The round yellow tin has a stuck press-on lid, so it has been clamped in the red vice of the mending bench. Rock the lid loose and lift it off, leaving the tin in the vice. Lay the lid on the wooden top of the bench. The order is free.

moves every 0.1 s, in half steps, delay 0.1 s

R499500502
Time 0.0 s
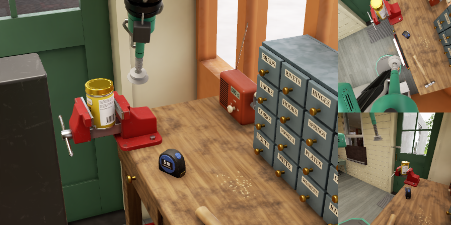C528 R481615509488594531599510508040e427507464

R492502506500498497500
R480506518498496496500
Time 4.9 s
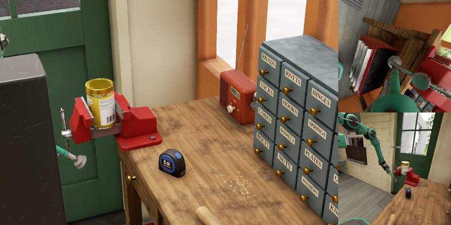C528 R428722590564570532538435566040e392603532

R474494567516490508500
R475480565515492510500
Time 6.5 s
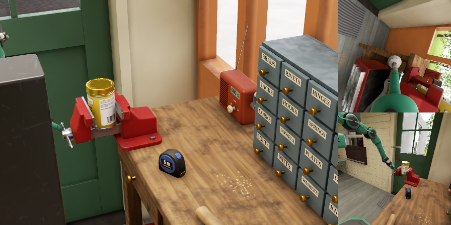C528 R416712617550569553541427555040e393601533

R480446540507490523500
R488426524512488530500
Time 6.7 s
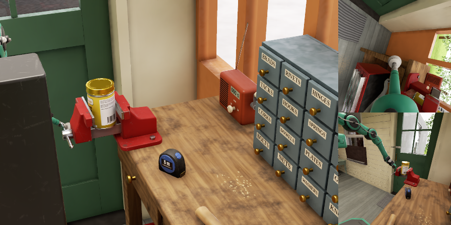C528 R413709623544570555544429555040e394604533

R499432504510488532500
R503440497509488530500
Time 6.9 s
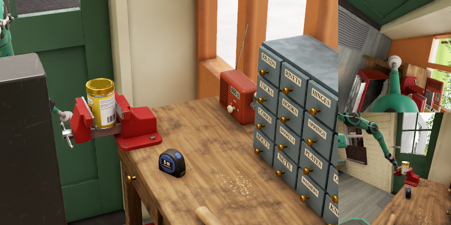C528 R412701625534572560549432554040e396591535

R501448496507488529500
R500454497504490527500
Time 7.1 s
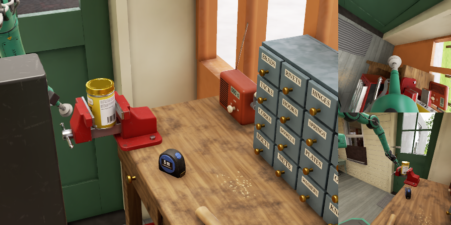C528 R413695624523573564554436554040e401581535

R501454498502492523500
R501456498502492520500
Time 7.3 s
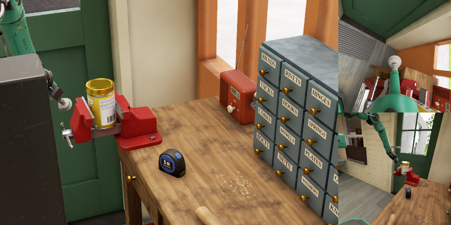C528 R413690624514574566558440556040e405575534

R501454498502492520500
R507440495496494515500
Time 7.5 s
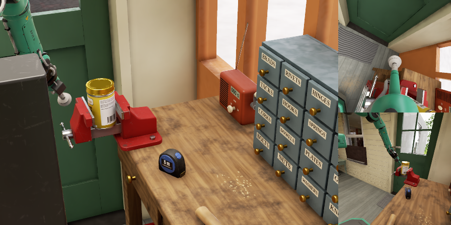C528 R413685624506574566560444557040e408570533

R515416491486498507500
R523402488476500501500
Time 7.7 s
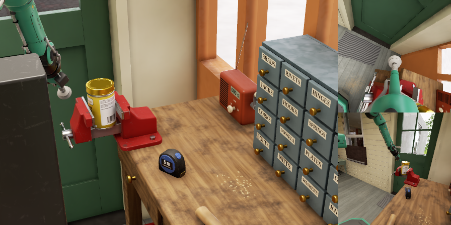C528 R414678623502576565562448559040e411565531

R535402479467500499500
R547416471463500498500
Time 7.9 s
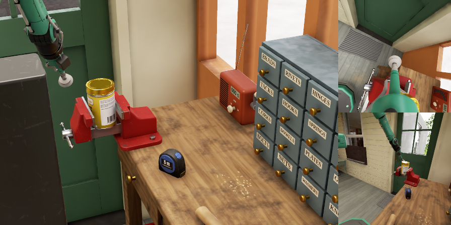C528 R417667622502582557562454564040e412556528

R558434464461502497500
R570450459461502497500
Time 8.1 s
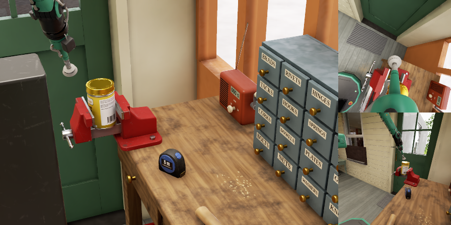C528 R422658618503590544562463570040e415549526

R579468451462500500500
R583484446465500502500
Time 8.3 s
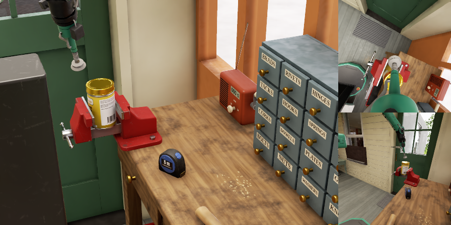C528 R430653614504595531562473574040e418547525

R577498447470502502500
R562504455479500501500
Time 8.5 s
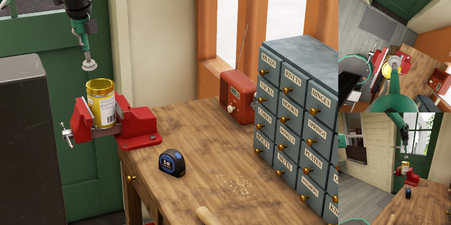C528 R440652608503598519562483576040e422548525

R544504469487500500500
R524502481493500499500
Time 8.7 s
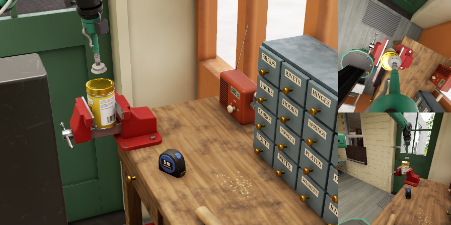C528 R446653604502599513562489577040e426549526

R509502489
R501500496
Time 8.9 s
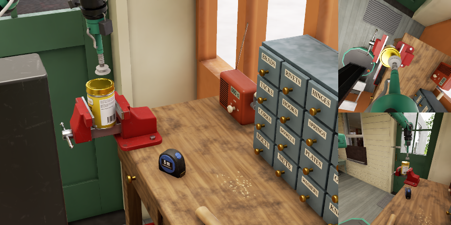C528 R448653602503599510562490578040e428550526

hold
hold
hold
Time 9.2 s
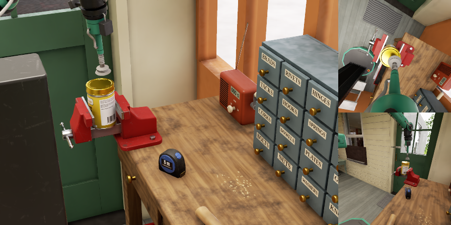C528 R448653602503599510562490578040e428550526

hold
R501496496
hold
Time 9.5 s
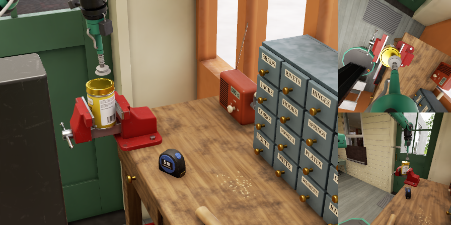C528 R448653602503599510562490578040e428550526

hold
hold
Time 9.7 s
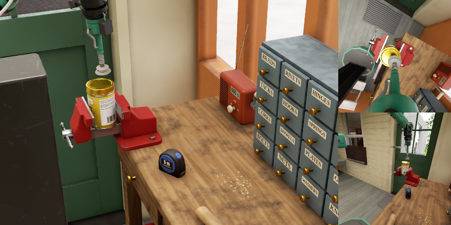C528 R448653602503599510562490578040e428550525

R504512498
R507526498
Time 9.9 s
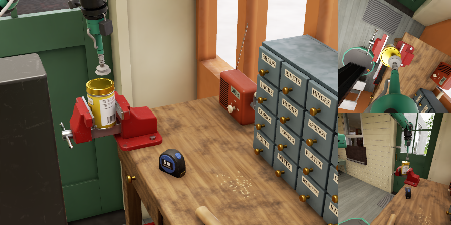C528 R448653602503599510562490578040e428550525

R508534499
R508534499500500500500
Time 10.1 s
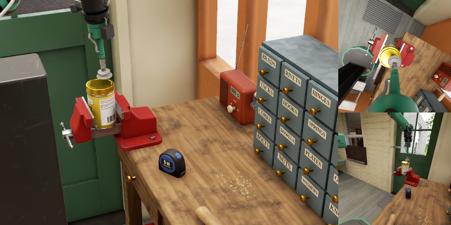C528 R449657602503599510562490578040e428552526

R505532497
R503524497
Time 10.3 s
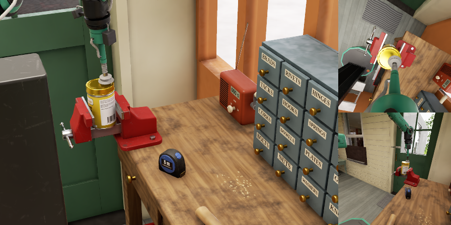C528 R450661602503599510562491578040e429555527

R500514497
R500510497
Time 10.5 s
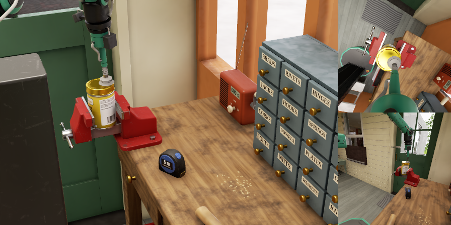C528 R450663602503599510562490578040e429556528

hold
hold
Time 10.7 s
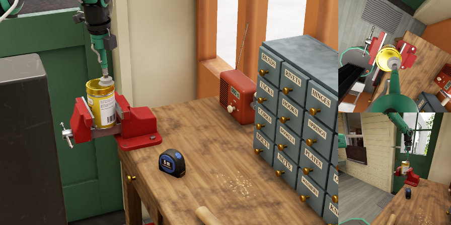C528 R450664602503599510562490578040e429557528

R500500497500500500460
hold
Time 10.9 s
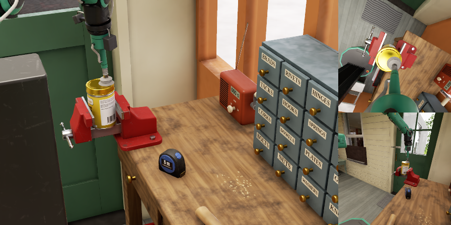C528 R450664602503599510562490578040e429557528

hold
R500502497
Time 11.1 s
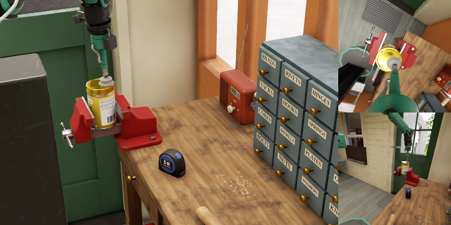C528 R450664602503599510562490578000e429557528

hold
hold
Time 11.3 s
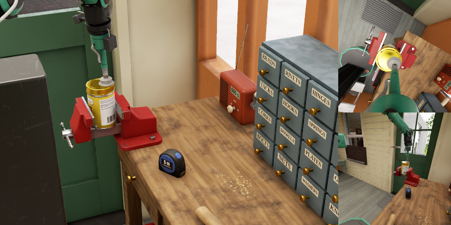C528 R450664602503599510562490578000e429558528

hold
hold
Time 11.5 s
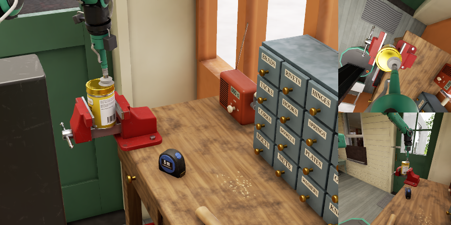C528 R450664602503599510562490578000e430558529

R500492500502500507500
R500482503503500515500
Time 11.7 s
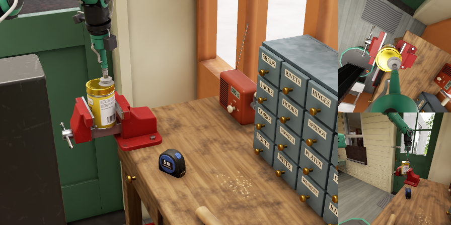C528 R450664602502599510562490578000e430558529

R500476503505500517500
R501470506504500514500
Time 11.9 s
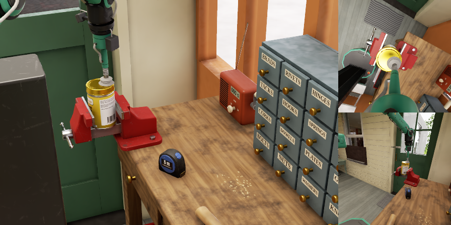C528 R450664602497599511563493578000e431558528

R501466506501500498500
R501464508498500480500
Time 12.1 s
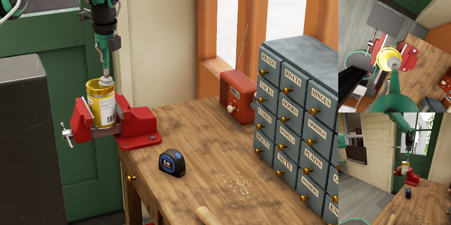C528 R450663602494599511563495578000e432558528

R500462510496500473500
R498458512496500473500
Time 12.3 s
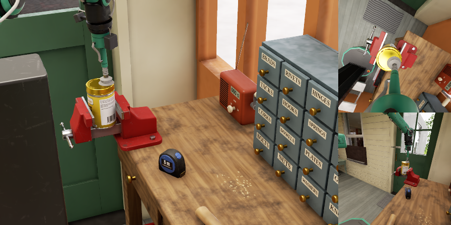C528 R450663602504600509562491578000e430557528

R500456513498500480500
R500454513
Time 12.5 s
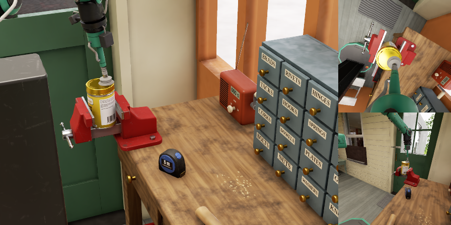C528 R450663601512599505562489578000e427558529

R499454514506498508500
R499452514511498522500
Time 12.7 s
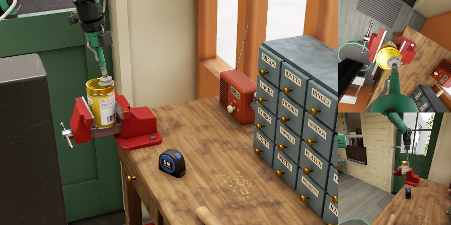C528 R450663601511599505562489578000e426558529

R501450514514500527500
R501450514514500527500
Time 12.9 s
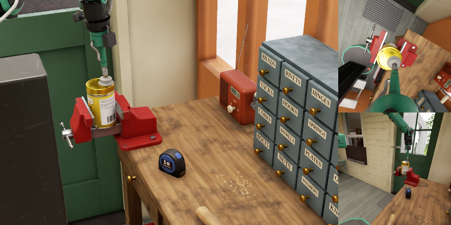C528 R450662601501600507562493578000e429557528

R502450517512500517500
R502452517507500504500
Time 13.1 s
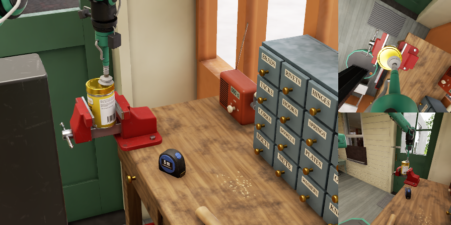C528 R450661601492599510563497578000e432557527

R500454518503500490500
R502454520501500477500
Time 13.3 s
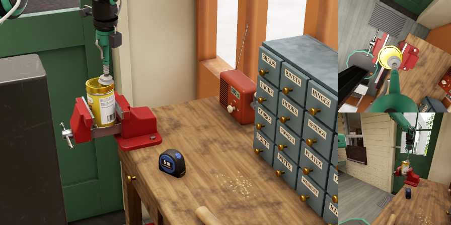C528 R450661601494599510563497578000e433557527

R502452520500500474500
R501450521502500478500
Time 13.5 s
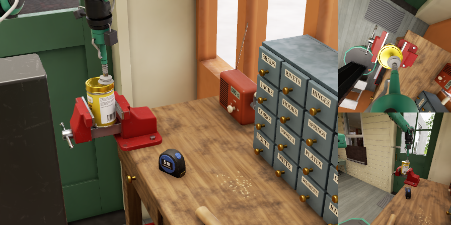C528 R450661601504600506562493578000e430556528

R501448521504500488500
R501446521510500498500
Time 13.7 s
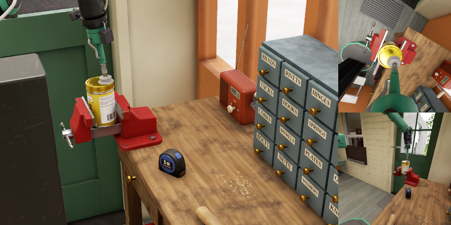C528 R450660601510599504561491578000e427557529

R501442521513500506500
R501438521514500514500
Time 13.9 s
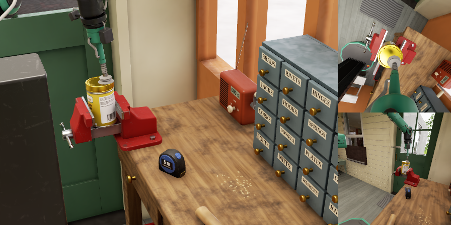C528 R450660601509600504562491578000e427556529

R502436520
R502434520510500503500
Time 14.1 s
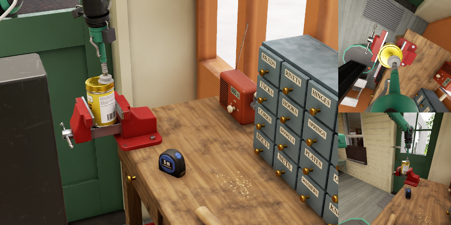C528 R450659601503600506562493578000e429555528

R502432523
R499440517
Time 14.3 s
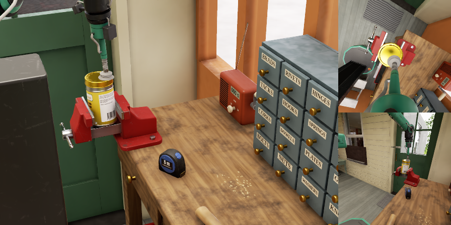C528 R450653603503599510562491578000e429554527

hold
R501504508
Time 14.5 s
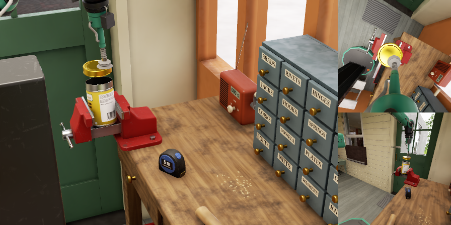C528 R450648602504599511563489577000e428551526

hold
R502500507500498503500
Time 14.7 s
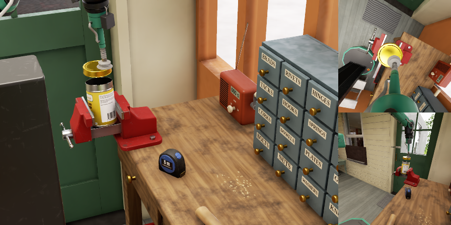C528 R450649603504599510563490577000e428552526

hold
R502500501
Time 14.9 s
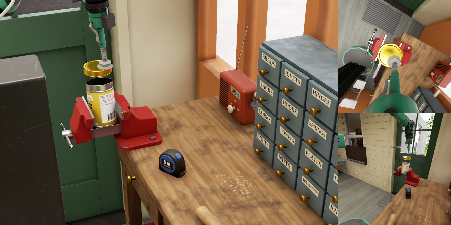C528 R450649603503599510562490578000e429552527

hold
hold
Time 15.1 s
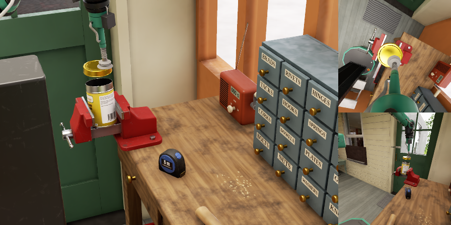C528 R450649603503599510562490578000e429552526

R516500500
R533500494
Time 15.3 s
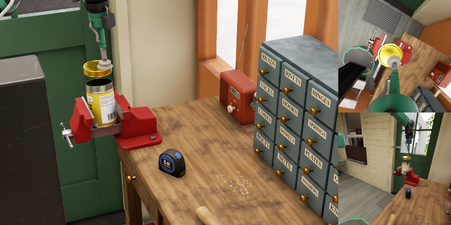C528 R450649603503599510562490578000e429552526

R557500484
R574502475500500500500
